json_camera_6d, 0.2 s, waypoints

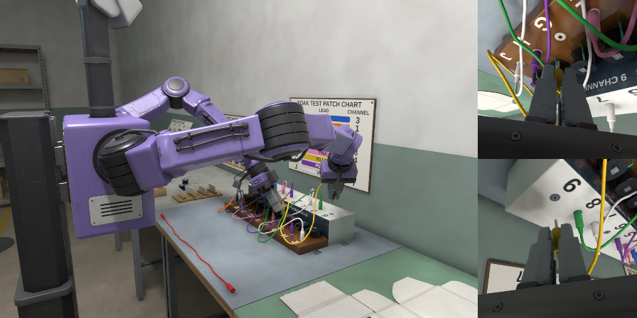R 289 105 1009, 7 72 69, -100 1 9, 10. L 130 155 1070, 50 86 -6, 44 -20 88, 10. Base. Camera 462, -1 -98 -20
{"right": {"position": [0.289, 0.105, 1.009], "rotation": [-0.058, 0.697, -0.715, -0.996, 0.010, 0.090], "gripper": 0.010}, "left": {"position": [0.130, 0.155, 1.070], "rotation": [-0.744, 0.466, 0.480, 0.442, -0.196, 0.875], "gripper": 0.010}, "base": [0.000, 0.000, 0.000]}

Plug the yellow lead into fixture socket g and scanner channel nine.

{"right": {"position": [0.290, 0.130, 1.015], "rotation": [-0.077, 0.730, -0.679, -0.995, -0.012, 0.100], "gripper": 0.000}, "left": {"position": [0.129, 0.181, 1.075], "rotation": [-0.726, 0.507, 0.464, 0.434, -0.186, 0.882], "gripper": 0.000}, "base": [0.000, 0.000, 0.000]}
